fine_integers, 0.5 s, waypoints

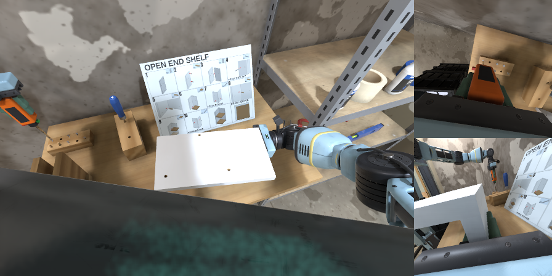R 472 -28 105, -26 97 2, 97 26 1, 18. L 426 663 197, 0 1 -100, 46 -89 -1, 42. Base. Head 9 53. Camera 93 10 628, 59 9 -80, 15 -99 0
47160,-2808,10491,-9982,-13142,-10277,1787,42583,66304,19701,-30430,-7470,-10,4179,0,0,0,1488,9293

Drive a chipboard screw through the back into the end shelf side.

46989,-2825,10162,-9978,-12882,-10252,0,42586,66341,21739,-30443,-7438,48,3180,3,-1,0,1490,9291
